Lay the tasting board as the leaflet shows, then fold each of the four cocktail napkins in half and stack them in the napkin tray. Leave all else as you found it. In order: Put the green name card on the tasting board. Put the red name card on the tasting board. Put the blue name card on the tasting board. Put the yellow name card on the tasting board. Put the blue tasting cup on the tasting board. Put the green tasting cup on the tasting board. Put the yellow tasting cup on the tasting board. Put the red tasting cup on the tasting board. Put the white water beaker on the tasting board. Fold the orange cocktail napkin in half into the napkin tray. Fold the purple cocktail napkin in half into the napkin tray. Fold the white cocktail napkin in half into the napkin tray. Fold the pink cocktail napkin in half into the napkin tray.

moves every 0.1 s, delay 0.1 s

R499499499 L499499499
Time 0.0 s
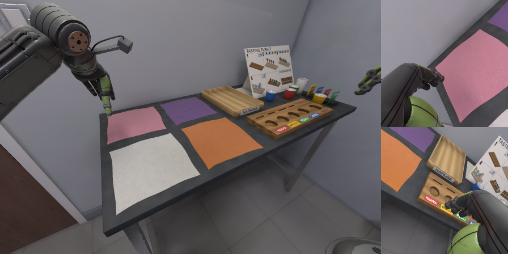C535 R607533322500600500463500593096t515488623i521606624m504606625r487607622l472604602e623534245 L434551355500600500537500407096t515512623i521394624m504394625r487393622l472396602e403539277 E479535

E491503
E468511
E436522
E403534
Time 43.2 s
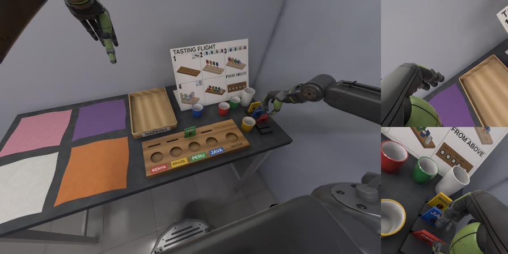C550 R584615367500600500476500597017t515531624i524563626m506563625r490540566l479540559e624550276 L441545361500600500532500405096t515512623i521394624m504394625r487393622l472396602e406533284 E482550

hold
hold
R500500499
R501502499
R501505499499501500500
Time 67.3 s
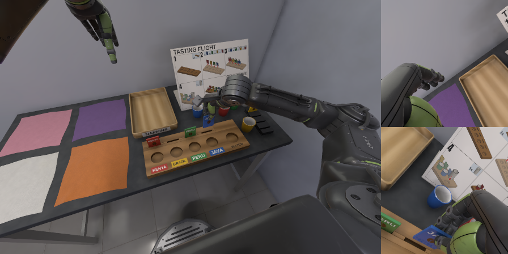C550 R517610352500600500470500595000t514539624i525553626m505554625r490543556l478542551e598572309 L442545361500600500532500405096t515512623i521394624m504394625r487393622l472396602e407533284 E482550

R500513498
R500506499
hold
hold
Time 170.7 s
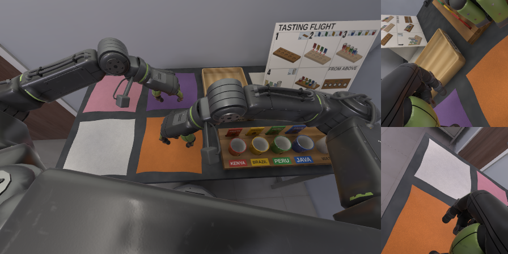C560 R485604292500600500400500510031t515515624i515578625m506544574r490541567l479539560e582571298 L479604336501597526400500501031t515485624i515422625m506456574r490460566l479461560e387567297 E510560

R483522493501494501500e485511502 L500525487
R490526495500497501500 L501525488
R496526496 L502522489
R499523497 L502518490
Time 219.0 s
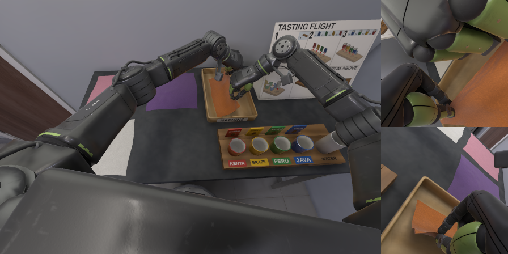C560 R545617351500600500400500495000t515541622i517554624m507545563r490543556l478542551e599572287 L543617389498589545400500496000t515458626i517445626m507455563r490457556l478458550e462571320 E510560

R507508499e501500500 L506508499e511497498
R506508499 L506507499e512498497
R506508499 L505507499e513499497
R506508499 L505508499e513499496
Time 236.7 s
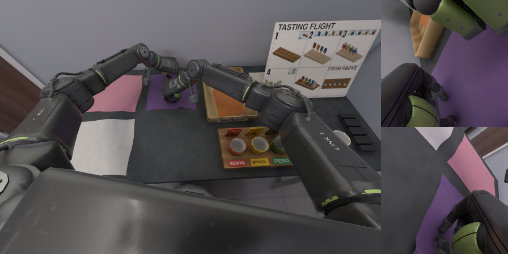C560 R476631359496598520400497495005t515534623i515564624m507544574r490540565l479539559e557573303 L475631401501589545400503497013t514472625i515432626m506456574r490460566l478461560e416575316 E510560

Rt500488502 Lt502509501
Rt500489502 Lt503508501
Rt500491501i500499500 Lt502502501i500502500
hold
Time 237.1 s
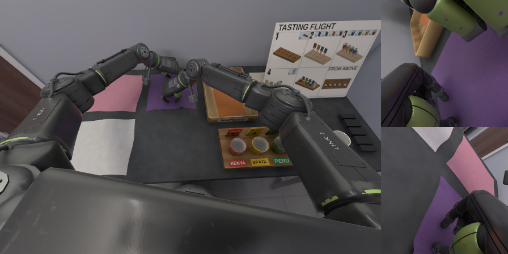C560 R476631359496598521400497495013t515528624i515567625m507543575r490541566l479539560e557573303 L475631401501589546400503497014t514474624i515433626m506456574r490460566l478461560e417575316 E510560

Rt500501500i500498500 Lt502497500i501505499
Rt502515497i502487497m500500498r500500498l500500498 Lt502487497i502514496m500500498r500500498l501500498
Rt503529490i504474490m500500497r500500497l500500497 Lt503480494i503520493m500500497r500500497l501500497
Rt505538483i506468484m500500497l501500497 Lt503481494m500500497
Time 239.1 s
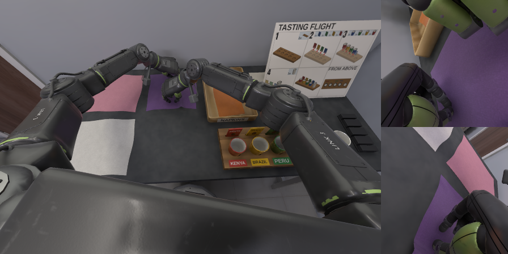C560 R477631359496598521400497495002t515533625i516558626m507543574r490540566l478539559e557573303 L475632401501589545400503497000t515456621i517447623m507456570r490460562l479460556e417575316 E510560

Rt500505500i501494500 Li506528483m500500497r500500497l500499498
Rt500505500i501494499 Lt500504503i499496503m500500505r500500505l500500504
Rt500506499i501493498 Lt500504504i499497503
Rt500508499i501494498 Lt500502503i499498502
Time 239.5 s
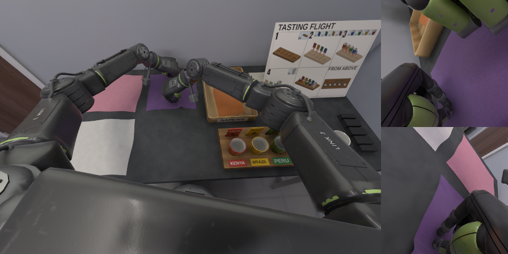C560 R477631359497598521400498495000t515535625i517550625m507543574r490540566l478539559e557573303 L475631401501589545400503497000t514459624i517447624m507457573r490460565l479461558e416575316 E510560

Rt500508499i500497499 Lt501498501i500501501
Rt500508499 Li500503501
Rt500510499i500499500 Lt501498499i501504500
Rt500510499 Lt503481493i503516493m500500498r500499498l500500499
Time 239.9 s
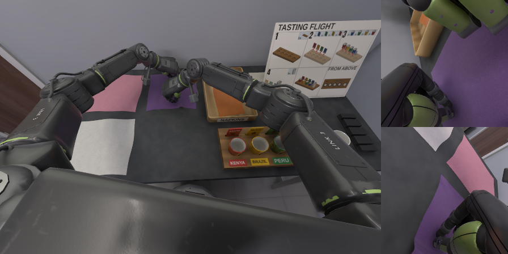C560 R477631359497598521400498495000t515537626i517550625m507543574r490540566l478539559e557573303 L475631401501589545400503496000t514459625i516448626m507456574r490460566l479461559e416575316 E510560

Rt500510498i500498499 Lt504467483i506529483m500500497r500500497l500500497
Rt502521493i503485494m500500499r500500499l501500499 Lt506459476i508536475m500500497r500500497l501500497
Rt504537484i506471485m500500497r500500497l501500497 Lt507461477i508536476m500500497r500500497
Rt507547474i509461474 Li508535477m500500497r500500497l501499498
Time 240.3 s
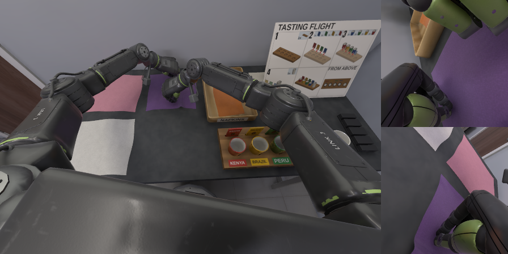C560 R477631359497598521400498495000t514541626i517549625m507543573r491540565l479539558e557573303 L475631401501589545400503497000t510454623i517449625m507456571r490460563l479461557e416575316 E510560

Rt507547474i509462473m500500497r500500497l500500497 Lm500500497r500500497l500500498
Rm500500497r499500497l500500498 Lt511474483i504518486m500500497r500500497l500500498
Rt512540477i507469476m500500497l500500498 Lt511476485i504515489m500500497r500500497l500500498
Rt512534480i505478483m500500497r500500497l501501498 Lt510477487m500500497l500499498
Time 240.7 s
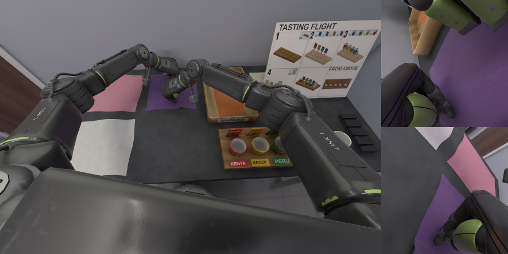C560 R477632359496598520400497495000t508553621i520534618m506546570r490540561l479539555e557573302 L475632400501589545400503497000t509443618i520465617m506453568r490460559l479460554e417575315 E510560

Rt511525486i503487492m500500497l501501498 L501498498t509484493i503508494m500500497r500499497l500499498
Rt510514491i502494497m500500497r500501497l500501498 Lt507492499i501502498m500500497l500499498
R501498498t508503497i501501501m500500497r500501497l500500498 L501499498t506499502i500495501m500500497r500499497l500499498
Rt506487503i499515506m500499498l500501499 L502498498t506506504i500489503m500500497l500499498
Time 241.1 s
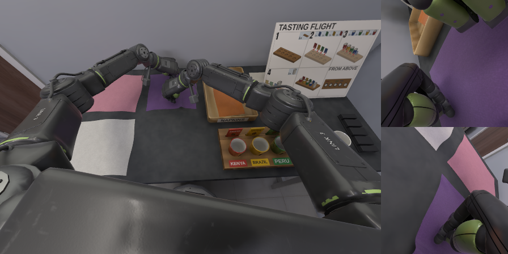C560 R477632359496598520400497495000t508554619i519538621m506547567r490541558l479541553e557573302 L475632400501589545400502497000t508447621i519461618m506452567r490459556l478459551e416575315 E510560

Rt505487504m500497501r500500502l500500502 Lt506507503i500488503m500501498r499499499l500499499
Rt504490504i498512504m500497504r500500505l500499504 Lt505507502m500503500r499499502l500500501
R501499498t506509499i501494497m500498503 Lt504506502m500504500r500499503l501501503
Rt508524491i505479487m500499500r500500501l500500501 Li501492504m500504501r500500504
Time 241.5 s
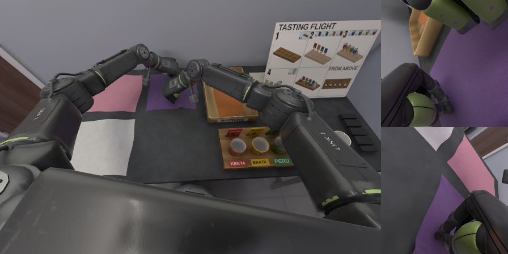C560 R477632358496598521400497495000t509548621i520543623m506544570r490541562l478540556e558573302 L475632400501589545400502497000t509448621i520458618m506454566r490458557l478458552e416575315 E510560

Rt510536481i506469476m500500497r499501498l500501498 Ll501501503
Rt504492503i497512503 Lt502510504i500485505m500502508r500502508l500502507
Rt508517490i504490493m500499499r500500499l501500500
Rt508511493i503495497m500500497r500501497l501501498 Lt502508503i500487504
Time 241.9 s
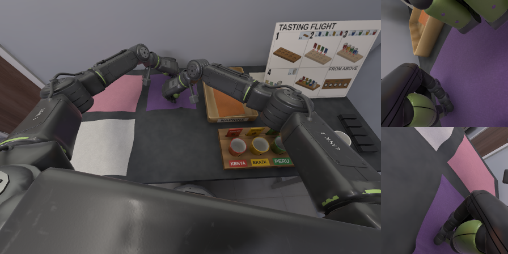C560 R477632358496598521400497495000t508552621i519538619m506545569r490542560l478541554e558573302 L475632400501589545400503496000t508454624i520450620m506457572r490460565l478461558e416575315 E510560

R501497499t506503498i502501501m500500497 L501498498t503504501i500488503
R501496499t505493504i500512505 L501497499i499490502
R501494499t504491505i500513505m500500497r500501498l500500498 L501495499t502496500i498490501
R501493499i500511503m500499498r499500500l500499500 L501493499t503481493i500508496m500500498r500499498l501500498
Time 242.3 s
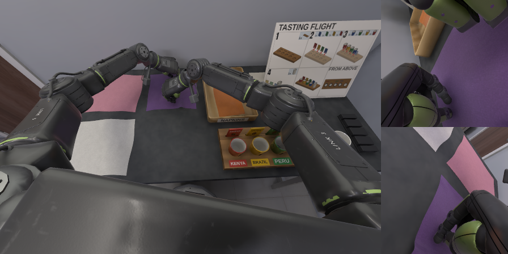C560 R477630358496598520400497495000t509551621i520542621m506546566r490543557l479542552e558573302 L475631400501589545400502497000t511458625i519438623m506457574r490460566l478461560e416575315 E510560

R501493498m500498500r500499502l500499501 L501492498t506467483i503525489m500500497r500500497l501500497
R501494498i501507503m500498502l500499503 L500493498t506467479i504529486m500500497r500500497
R501496499t503494502r500499502 L500494498t506479488i505518493m500500497r500500497l501499497
R501496499i501507503m500500502 L501495499t506487494i504508498m500500497r500500497
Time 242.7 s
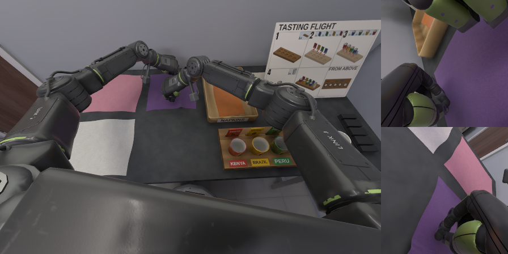C560 R477629359496598520400497495000t509549622i520544621m506544566r490541559l478540554e558572303 L475629400501589545400502497000t510446620i520448620m506455571r490460563l479461556e415574315 E510560

Rr500500501l501500501 Lt504499500i499495502m500500497r500500497l500500498
Ri501505502m500500501 Lt500511505i494481507m500500497r500500497l500500498
Lt500512505i496483505l500500498
Rt502496502 Lm500500497r500499498l500499498
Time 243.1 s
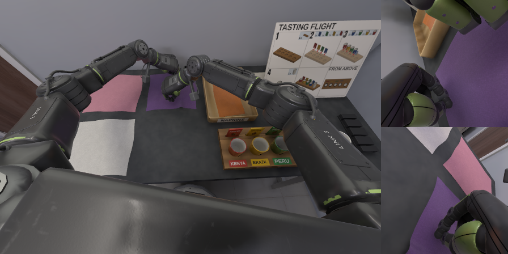C560 R477628359496598520400497495000t509548622i521546622m506544568r490541560l479540555e559572303 L475628400501589545400502497000t509445620i519447621m506453570r490460559l479460554e415574315 E510560

Ri501504502 Lm500501498r499498500l500499500
Lt503509503i500489504m501502499
Lt503492496i502508498m501502500r500500502l500500502
L500499498t504475486i503524490r500500501l500500501
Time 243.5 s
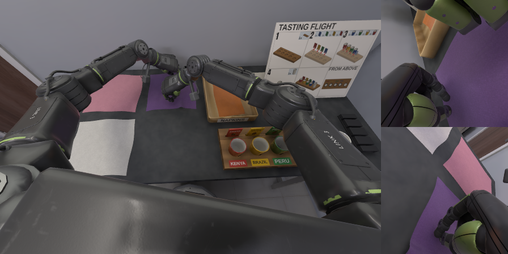C560 R477628359496598520400497495000t509546623i521548623m506544568r490541560l479540555e559572303 L475628400501589545400502497000t512453623i519436624m507455568r490459559l478459554e415574315 E510560

Lt506467479i504532483m500501498r500499499l500500499
Lt505475484i501524487m500500497r500499497l500499498
Lt504489494i500505498m500500498
Lt505496499i502496504m500499498r500499497l500499498
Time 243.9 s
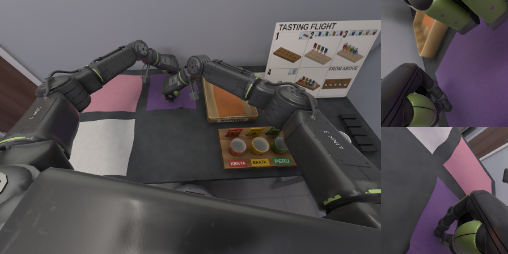C560 R477628359496598520400497495000t509546623i522548623m506544568r490541560l479540555e559572303 L475628400501589545400502497000t509442617i519454617m506453566r490458558l478459552e415574315 E510560

Lt504504502i501489506m500499498l500499498
Lt500512505i498483507r500499498l500499498
Ri500501500 Lt500513505i498484506m500501499
Li499486505m500503500r500501502l501501501
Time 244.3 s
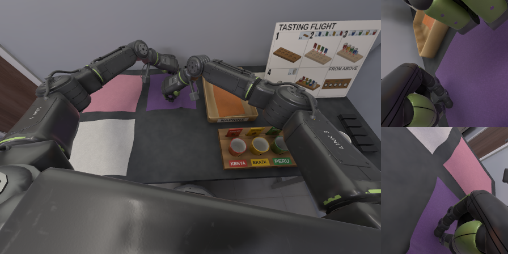C560 R477628358496598520400497495000t509546623i522549623m506544568r490541560l479540555e559572303 L475628400501589545400502497000t510448620i520441624m506452564r490457555l478457550e415574315 E510560

Lt502506502m500504501r500501503l501502503
Lt503488495i502513495m500503502r500501504l501502504
Lt505473486i502529487r500500502l501501502
Rt502499501 Lt506468481i504532482m500500499r500500499l500500499
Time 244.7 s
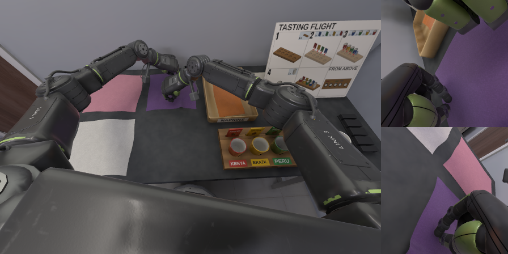C560 R477628358496598520400497495000t509546623i521549623m506544568r490541560l479540555e559572303 L475628400501589545400502497000t511447619i519443623m506456566r490458559l479460554e415574315 E510560

Lt506477486i505523488m500500497r500499497
Lt507485492i505512494m500500497l500499498
Ri499501500 Lt505496498i502495504m500499498r499499498l500499498
Lt504503501i501488506m500499498r499499498l500499498
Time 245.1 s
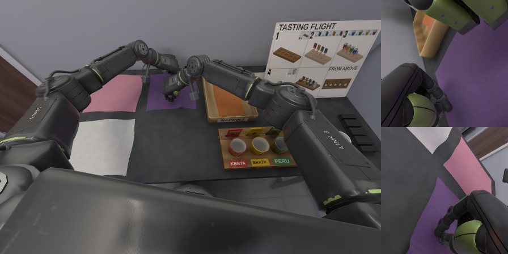C560 R477628358496598520400497495000t509546623i521549623m506544568r490541560l479540555e559572303 L475628400501589545400502497000t510443617i521453619m506453564r490457556l478459551e415574315 E510560

Lt502512505i498482507m500499498r499499498l500499498
Rt503499500 Lt501511504m500502499r500499500l501500500
Lm500503501r500501502l501501502
Lt502500501i499500500m500503503r500502504l501501504
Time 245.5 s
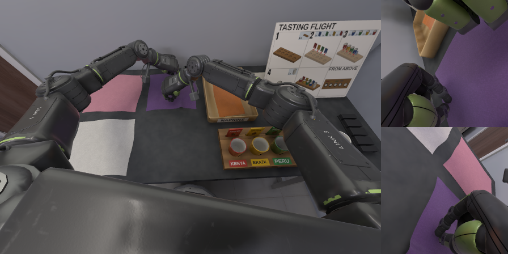C560 R477628358496598520400497495000t509546623i521549623m506544568r490541560l479540555e559572303 L475628400501589545400502497000t511453621i519436626m506454563r490457556l478458551e415574315 E510560

Lt504483493i502518493m500502504r500502504l501501503
Lt506470484i504531485m500500502r500500501
Rt502499501 Lt505471482i504529483m500500499r500499499l500500499
Lt505480488i503521489m500500497r500499497l500500498
